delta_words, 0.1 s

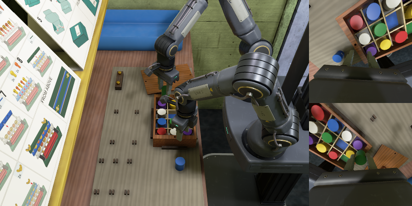R 42 922 935, 0 100 0, -69 0 72, 35. L 108 952 725, 0 100 0, 58 0 82, 41. Base. Camera 1050, 0 73 68, 100 0 0

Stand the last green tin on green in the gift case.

R right 54 up 3 near 18 tipaway 0 close 34 L left 7 down 1 near 61 cw 2 B500500500
